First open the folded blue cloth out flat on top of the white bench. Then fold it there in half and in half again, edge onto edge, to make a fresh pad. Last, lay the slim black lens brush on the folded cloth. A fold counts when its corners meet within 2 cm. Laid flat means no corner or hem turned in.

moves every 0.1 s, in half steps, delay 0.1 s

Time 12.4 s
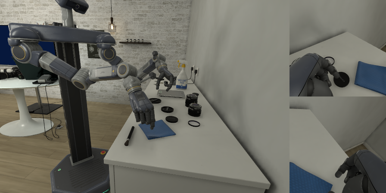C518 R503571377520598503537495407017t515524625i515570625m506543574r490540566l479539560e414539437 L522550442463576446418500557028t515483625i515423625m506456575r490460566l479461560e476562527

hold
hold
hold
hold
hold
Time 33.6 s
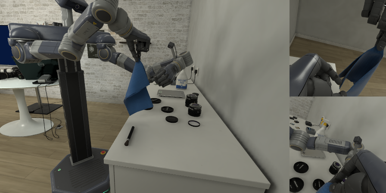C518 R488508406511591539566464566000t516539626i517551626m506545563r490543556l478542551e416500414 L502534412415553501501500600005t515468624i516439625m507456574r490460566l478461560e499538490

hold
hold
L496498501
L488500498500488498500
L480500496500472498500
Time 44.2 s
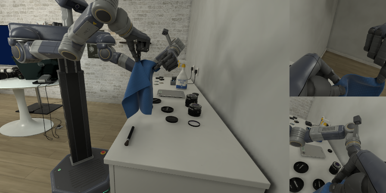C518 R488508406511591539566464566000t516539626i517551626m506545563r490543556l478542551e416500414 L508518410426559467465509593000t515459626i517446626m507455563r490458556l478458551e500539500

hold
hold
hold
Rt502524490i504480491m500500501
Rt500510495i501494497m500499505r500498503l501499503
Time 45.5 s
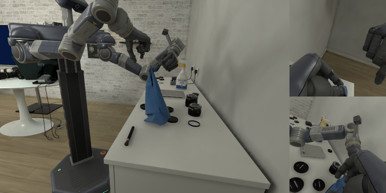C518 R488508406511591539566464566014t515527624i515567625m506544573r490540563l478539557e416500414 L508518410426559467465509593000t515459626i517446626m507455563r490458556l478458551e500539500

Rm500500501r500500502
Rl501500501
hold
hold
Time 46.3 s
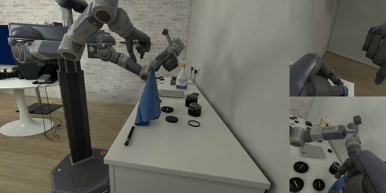C518 R488508406511591539566464566013t515527624i515567625m506544574r490540566l479539559e416500414 L509518409426559467465509593000t515459626i517446626m507455563r490458556l478458551e500538500

R471502482518526503500e511532528 L516444501494494487500e516458499
R471506482520528504500 L516442499492494486500e513462496
R475514483522528504500 L512454500494494491500
R481520484522530504500 L506468499497496493500
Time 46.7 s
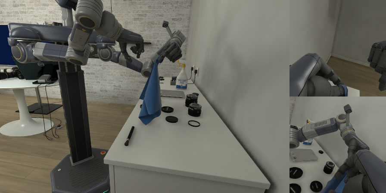C518 R483508403518585549577457547013t515527624i515567625m506544574r490540566l479539559e418507422 L513508409433563462463516591000t515459626i517446626m507455563r490458556l478458551e503531500

R484526487522530504500 L504478499
R488530488522528504500 L502484500498500498500
R488532488522528502500 L500488502
R488534490522530502500 L500488500498498498500
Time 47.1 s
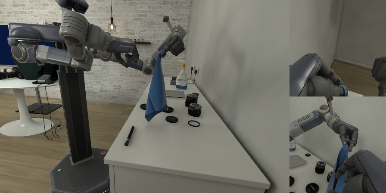C518 R481513400528577557586454520013t515527624i515567625m506544574r490540566l479539559e419515428 L515502409435565459462519591000t515459626i517446626m507455563r490458556l478458551e504527499

R490536490522530504500 L500488500
R490536490522530504500 L500490502498500498500
R492536490520530504500 L500490500498500498500
R494538491520528504500e498516534 L498490500
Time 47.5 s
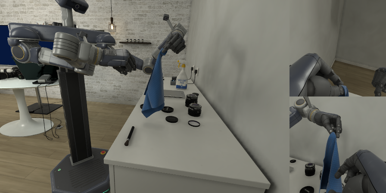C518 R480521397541567562589455491013t515527624i515567625m506544574r490540566l479539559e419522436 L516500409436565458461520590000t515459626i517446626m507455563r490458556l478458551e504526499

R494536491522528502500e497512536 L498492502
R495534493522530502500e495516538 L498496502
R497534493522530504500e493518539
R497534493522530504500
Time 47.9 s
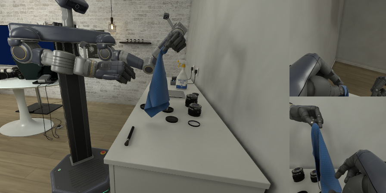C518 R479529395553558562584461464013t515527624i515567625m506544574r490540566l479539559e418526445 L516499409437565458461520590000t515459626i517446626m507455563r490458556l478458551e504525499

R499534496520530504500
R501534496520530502500
R499534494522530502500
R499534494522530504500
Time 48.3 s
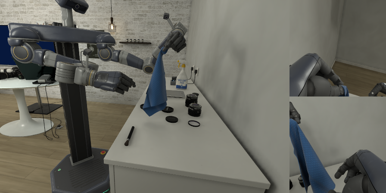C518 R480537394566549557574471439013t515527624i515567625m506544574r490540566l479539559e416529454 L516499409437565458461520590000t515459626i517446626m507455563r490458556l478458551e504525498

R501534496522528504500
R501534496522528504500e493488539
R499534496522530504500
R500532498520530502500
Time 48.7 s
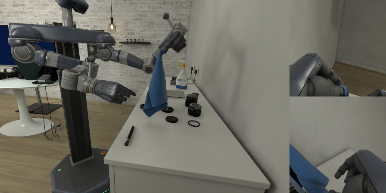C518 R481545392577542549559486420013t515527624i515567625m506544574r490540566l479539559e414529463 L516499409437565458461520590000t515459626i517446626m507455563r490458556l478458551e504525498

R500530498518526503500
R498524498516522503500
R498512498
R498502500502504500500
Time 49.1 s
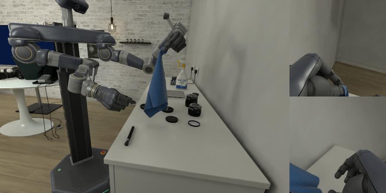C518 R482551391585537538541499409013t515527624i515567625m506544574r490540566l479539559e412527470 L516499409437565458461520590000t515459626i517446626m507455563r490458556l478458551e504525498

hold
hold
hold
hold
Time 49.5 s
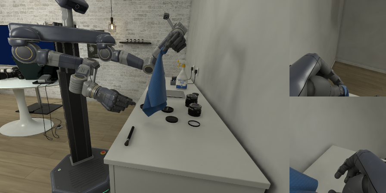C518 R482552390585537537539500408013t515527624i515567625m506544574r490540566l479539559e412527471 L516499409437565458461520590000t515459626i517446626m507455563r490458556l478458551e504525498

hold
R500496500 L496498501
hold
hold
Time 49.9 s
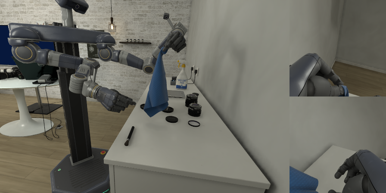C518 R483552391585537537540500408013t515527624i515567625m506544574r490540566l479539559e412526471 L516499409437565458461520590000t515459626i517446626m507455563r490458556l478458551e504525498

hold
hold
hold
hold
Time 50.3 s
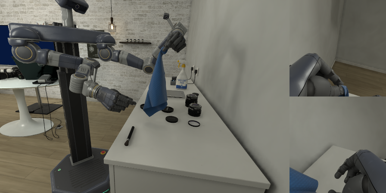C518 R483552391585537537540500408013t515527624i515567625m506544574r490540566l479539559e412526471 L516499409437565458461520590000t515459626i517446626m507455563r490458556l478458551e504525499

hold
hold
hold
hold
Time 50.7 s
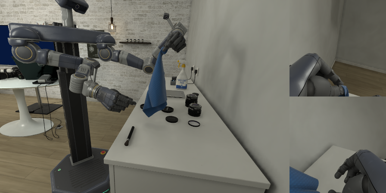C518 R483552390585537537540500408013t515527624i515567625m506544574r490540566l479539559e412526471 L516499409437565458461520590000t515459626i517446626m507455563r490458556l478458551e504525499

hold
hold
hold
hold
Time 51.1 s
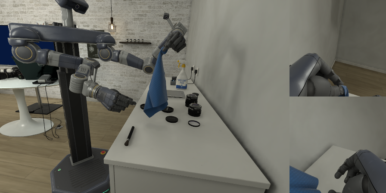C518 R483552391585537537540500408013t515527624i515567625m506544574r490540566l479539559e412526471 L516499409437565458461520590000t515459626i517446626m507455563r490458556l478458551e504525499

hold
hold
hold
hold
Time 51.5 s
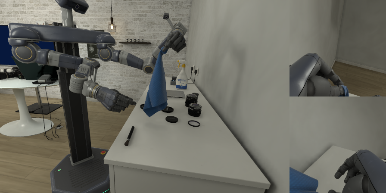C518 R483552391585537537540500408013t515527624i515567625m506544574r490540566l479539559e412526471 L516499409437565458461520590000t515459626i517446626m507455563r490458556l478458551e504525499

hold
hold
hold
Re490532498
Re478566498
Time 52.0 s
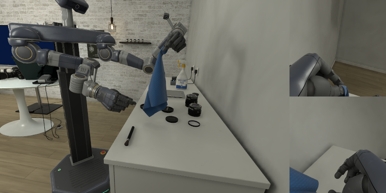C518 R483552391585537537540500408013t515527624i515567625m506544574r490540566l479539559e412526471 L516499409437565458461520590000t515459626i517446626m507455563r490458556l478458551e504525499

Re471576493
Re468576486
Re467572482
Re466570477
